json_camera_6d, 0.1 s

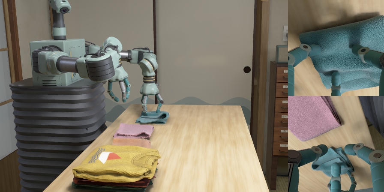R -99 9 1592, 19 93 31, -35 -23 91, 34, tips 0 -25 147, 22 13 147, -22 13 147. L 31 77 1784, 3 98 20, 100 -4 6, 62, tips 0 39 146, 33 -19 146, -34 -19 146. Base. Camera 1290, -3 -98 -20
{"right": {"position": [-0.099, 0.009, 1.592], "rotation": [-0.918, 0.277, -0.283, -0.349, -0.229, 0.909], "gripper": 0.034, "thumb": [0.000, -0.025, 0.147], "index": [0.022, 0.013, 0.147], "middle": [-0.022, 0.013, 0.147]}, "left": {"position": [0.031, 0.077, 1.784], "rotation": [-0.067, -0.200, 0.977, 0.997, -0.044, 0.059], "gripper": 0.062, "thumb": [0.000, 0.039, 0.146], "index": [0.033, -0.019, 0.146], "middle": [-0.034, -0.019, 0.146]}, "base": [0.000, 0.000, 0.000]}

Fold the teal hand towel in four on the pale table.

{"right": {"position": [-0.099, 0.009, 1.592], "rotation": [-0.918, 0.276, -0.283, -0.349, -0.228, 0.909], "gripper": 0.035, "thumb": [0.000, -0.025, 0.147], "index": [0.023, 0.013, 0.147], "middle": [-0.022, 0.013, 0.147]}, "left": {"position": [0.030, 0.079, 1.784], "rotation": [-0.067, -0.201, 0.977, 0.997, -0.043, 0.059], "gripper": 0.062, "thumb": [0.000, 0.039, 0.146], "index": [0.034, -0.019, 0.146], "middle": [-0.034, -0.020, 0.146]}, "base": [0.000, 0.000, 0.000]}
